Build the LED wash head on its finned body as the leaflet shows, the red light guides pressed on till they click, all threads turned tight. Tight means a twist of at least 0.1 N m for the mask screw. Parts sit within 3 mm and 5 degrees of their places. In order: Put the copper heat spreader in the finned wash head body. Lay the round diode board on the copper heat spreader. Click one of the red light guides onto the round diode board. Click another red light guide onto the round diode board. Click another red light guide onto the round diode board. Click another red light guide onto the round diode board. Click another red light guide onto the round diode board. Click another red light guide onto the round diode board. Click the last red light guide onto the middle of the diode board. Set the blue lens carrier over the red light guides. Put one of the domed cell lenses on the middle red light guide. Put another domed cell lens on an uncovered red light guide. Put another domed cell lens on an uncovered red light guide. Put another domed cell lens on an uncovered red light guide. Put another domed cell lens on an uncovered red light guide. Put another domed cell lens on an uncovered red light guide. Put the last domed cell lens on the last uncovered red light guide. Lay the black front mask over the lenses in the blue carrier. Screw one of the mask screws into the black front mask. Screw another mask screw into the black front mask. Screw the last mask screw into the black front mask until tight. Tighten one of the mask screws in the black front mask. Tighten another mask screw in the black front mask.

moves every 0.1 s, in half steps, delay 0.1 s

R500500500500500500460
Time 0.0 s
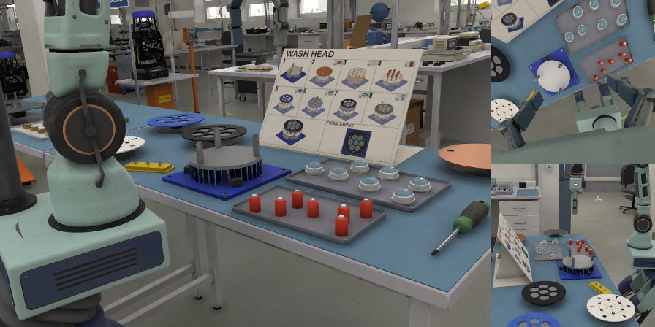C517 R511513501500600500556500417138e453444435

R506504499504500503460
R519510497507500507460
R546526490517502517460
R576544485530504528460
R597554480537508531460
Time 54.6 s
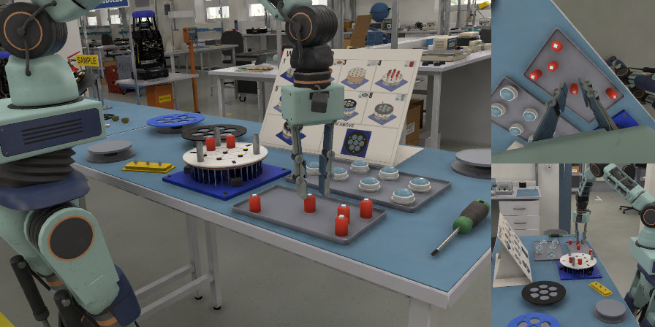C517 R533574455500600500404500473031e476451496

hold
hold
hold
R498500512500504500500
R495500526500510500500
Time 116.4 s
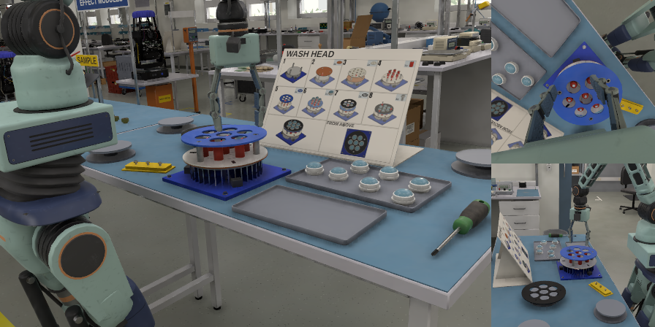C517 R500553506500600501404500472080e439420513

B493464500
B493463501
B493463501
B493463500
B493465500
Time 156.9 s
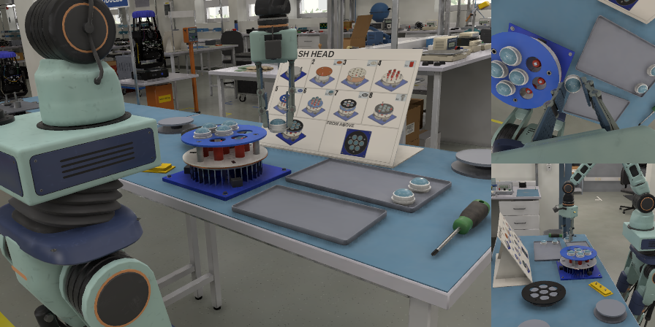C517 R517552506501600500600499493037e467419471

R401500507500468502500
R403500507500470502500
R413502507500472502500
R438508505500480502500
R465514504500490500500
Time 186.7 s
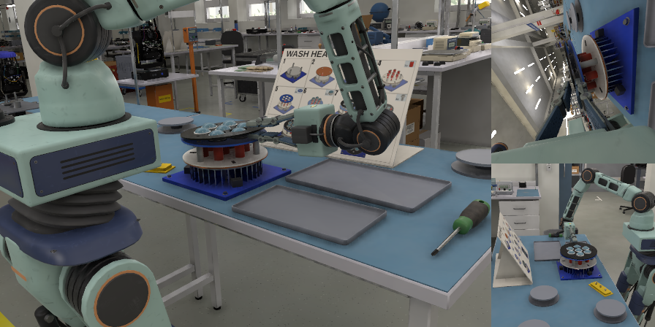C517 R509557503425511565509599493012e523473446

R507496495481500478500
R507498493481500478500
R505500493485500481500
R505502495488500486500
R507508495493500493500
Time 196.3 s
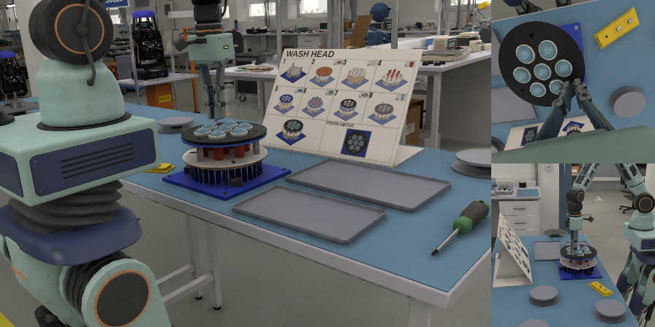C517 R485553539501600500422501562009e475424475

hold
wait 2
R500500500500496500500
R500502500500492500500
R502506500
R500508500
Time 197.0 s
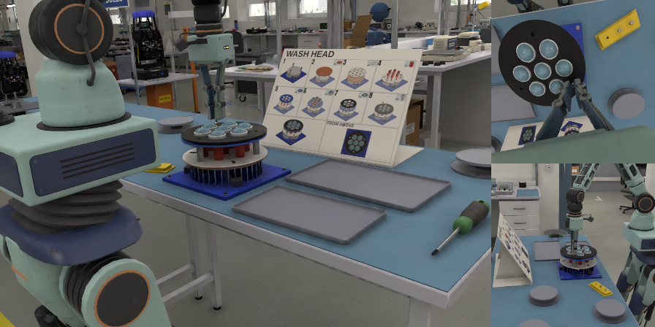C517 R485553539501600500419501559009e475424475

R500510500
R500512500
R500512500
R498508500
R500504500
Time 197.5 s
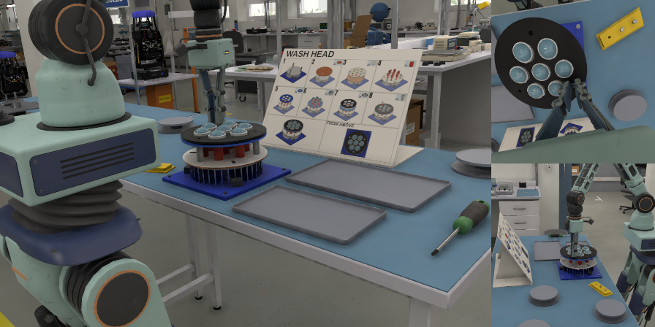C517 R484556539501600500419501559010e476425476

hold
hold
R500502500500526502500
R500502500500556500500
R500502500500580500500
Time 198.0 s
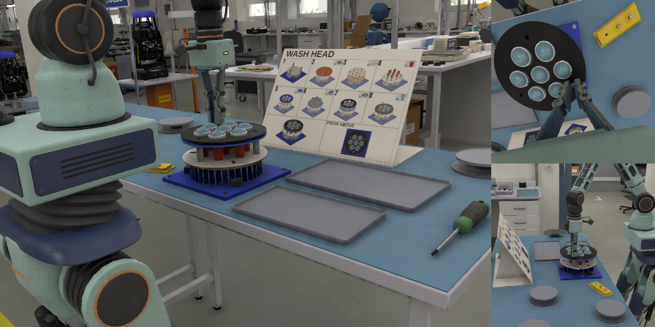C517 R484556539500600500428500570009e476425476

R500502500500592500500
R500502500500584500500
R500502500500566500500
R500498500500538500500
R500494500500514500500
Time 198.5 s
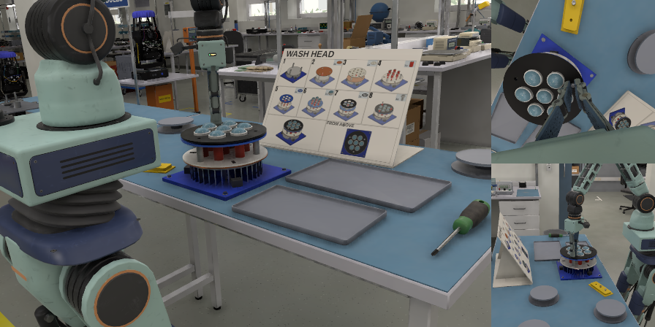C517 R484556539500600500491500600009e471424479

hold
hold
hold
R500496500500528500500
R500500500500560500500
R500500500500584500500
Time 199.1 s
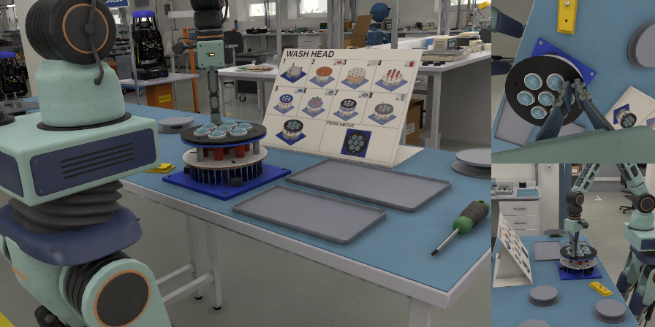C517 R484556539500600500502500600009e469423479

R500500500500598500500
R500500500498606500500
R500500500498610500500
R500500500500610500500e467496516
R500500500500608500500
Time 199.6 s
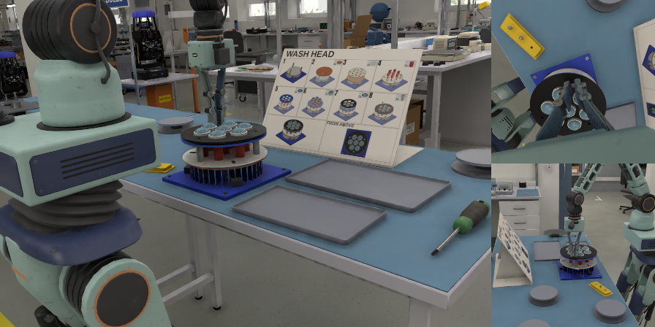C517 R484556539500600500581500558009e463423482

R500500500498606500500
R500500500498608500500
R500500500500608500500
R500500500500610500500
R500500500500608500500
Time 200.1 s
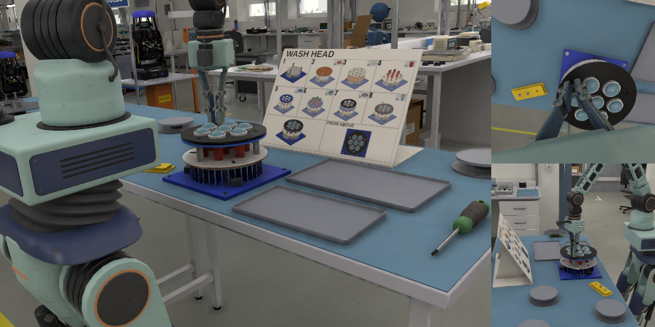C517 R484556539500600500591501459009e455422486

R500500500500610500500
R500500500498608500500
R500500500498606500500
R500500500500608500500
R500500500500608498500
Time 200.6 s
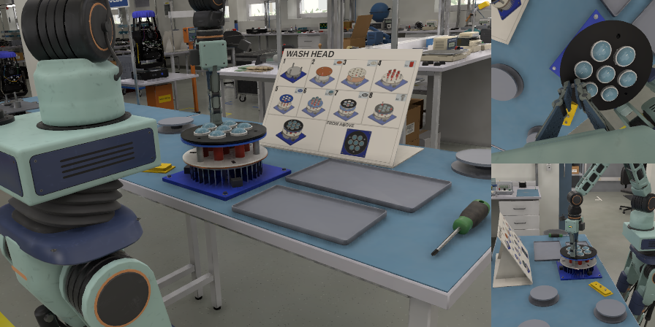C517 R484556539499600500512500401009e449423490

R500500500498610500500
R500500500500608500500
R500500500500610498500
R500500500498610500500
R500500500498608500500
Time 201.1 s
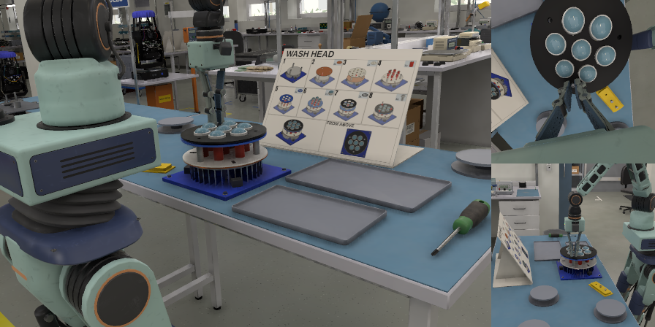C517 R484556539500600500420500439009e441425494

R500500500500608498500
R500500500500608498500
R500500500500606500500
R500500500498590500500
R500500500498572498500e471518517
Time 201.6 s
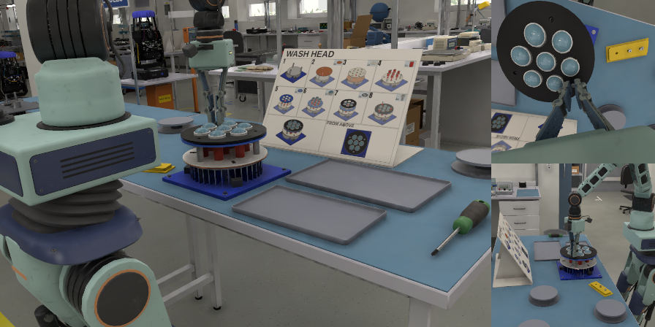C517 R484557539499600500407499536009e432428499

R500500500500540500500
R500500500500512500500
hold
R500500500500500500500
R500500500500500500510
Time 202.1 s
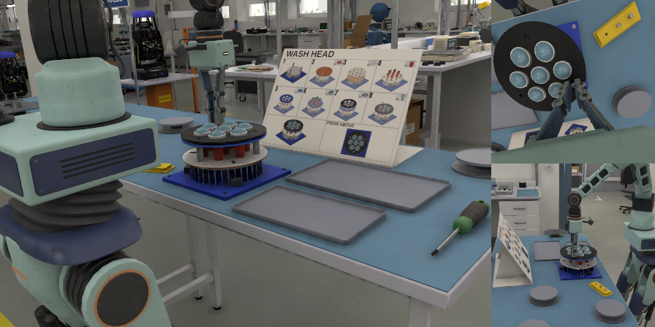C517 R484557539500600500424500566009e429430501

R500500500500500500505
hold
hold
hold
R500496500500496500500
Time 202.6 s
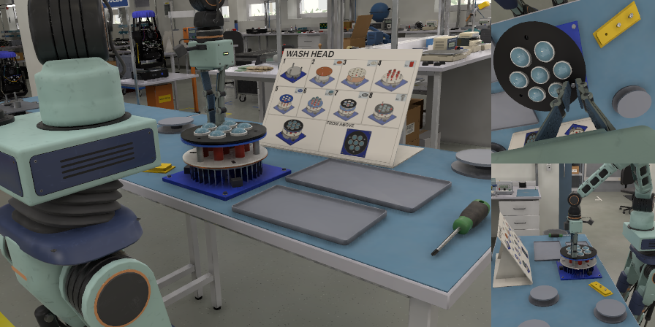C517 R484557539499600500425500566015e429430501

R500490500500488500500
R500492500500464500500
R500496500500438500500
R500500500500412500500
R500500500500396500500
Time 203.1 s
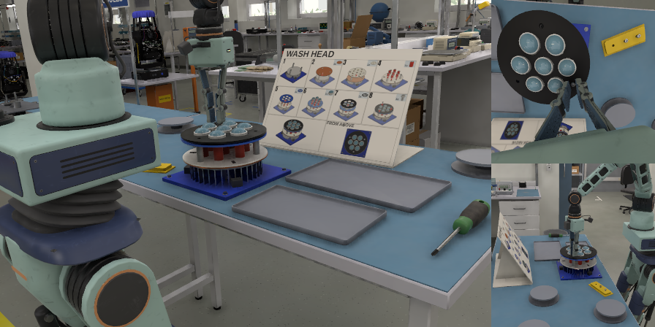C517 R484555539500600500406500535015e431428498

R500500500500390500500
R500498500500388500500
R500500500500388502500
R500500500500386502500
R502500500500388500500
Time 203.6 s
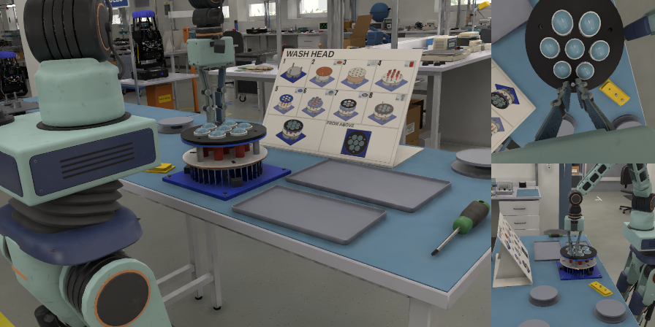C517 R484555539500600500423500436015e440424493

R500498500502386500500
R500500500502388502500e522494488
R500500498500388500500
R498500500500388500500
R500500500500388500500
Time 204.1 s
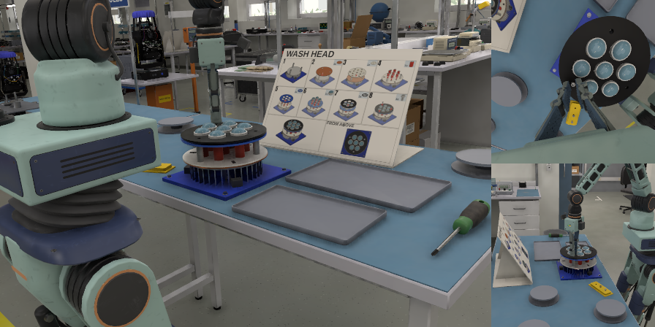C517 R484555539500600500521500402015e447423489

R502500500500388500500
R500500500500386500500
R500500500500388500500
R500500500500388500500
R500500500500386500500
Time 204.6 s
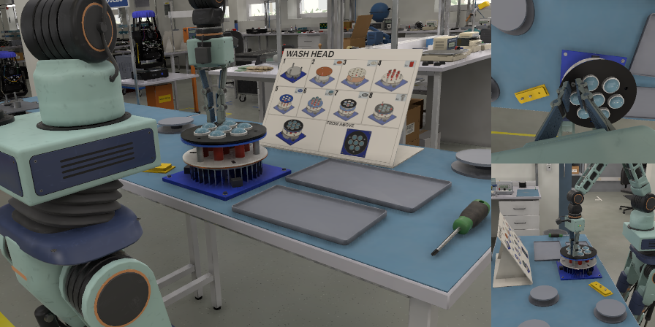C517 R484555539500600500596500472015e455422486

R500500500500386500500
R500500500500386500500
R500500500500386500500
R500500500500388500500
R498500500500386500500
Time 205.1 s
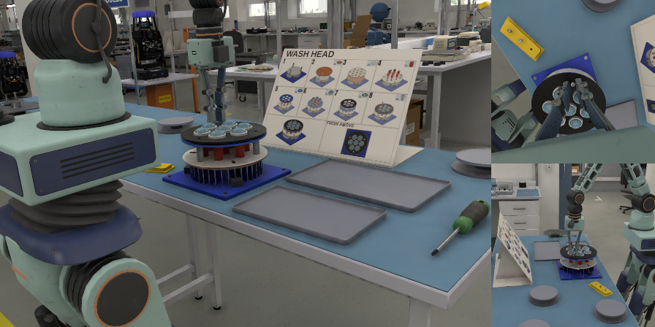C517 R484555539500600500569499572015e462422482

R500500500500390500500
R500500500500388500500
R500500500500386500500e524506490
R500502500500390500500
R500500500500408500500
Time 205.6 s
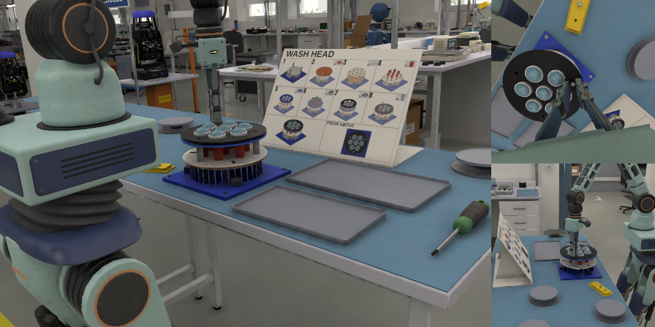C517 R484555539500600500470500595015e469423478

R500500500500424500500
R500502500500448500500
R500504500500468500500
R500506500500486500500
R500510500
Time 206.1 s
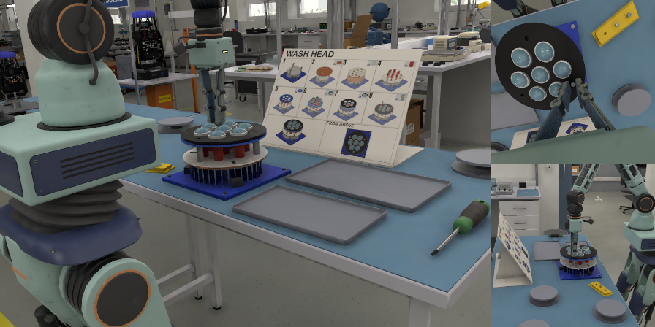C517 R485555539501600500425500566015e474424477

hold
hold
hold
R500500500500500500485
hold
hold
